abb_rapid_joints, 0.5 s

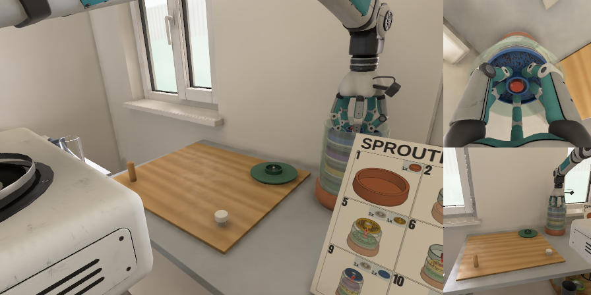R joints 6 64 46 0 70 -96, 787 -74 205, 0 0 -100, 0 100 0, 41, tips 0 -27 147, 26 -8 146, 17 23 147, -17 23 147, -26 -8 147. Torso joints 734. Base. Camera 81 -272 434, 67 64 -36, 67 -74 -6
MoveAbsJ [5.9,64.1,45.9,0.0,69.8,-95.8], vmax, fine, tool0;
g_MoveTo 40.5;
Set_thumb [0.0,-27.1,147.0];
Set_index [26.0,-8.4,146.2];
Set_middle [16.9,23.5,146.9];
Set_ring [-17.2,23.0,147.0];
Set_little [-26.4,-8.4,146.6];
Set_torso [733.7];
Set_base [0.0,0.0,0.0];

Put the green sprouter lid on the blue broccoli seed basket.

MoveAbsJ [5.5,61.2,45.0,0.0,73.6,-95.4], vmax, fine, tool0;
g_MoveTo 63.9;
Set_thumb [0.0,-38.9,146.5];
Set_index [37.3,-12.1,146.8];
Set_middle [23.0,31.0,146.8];
Set_ring [-23.0,31.2,146.4];
Set_little [-37.0,-11.8,146.5];
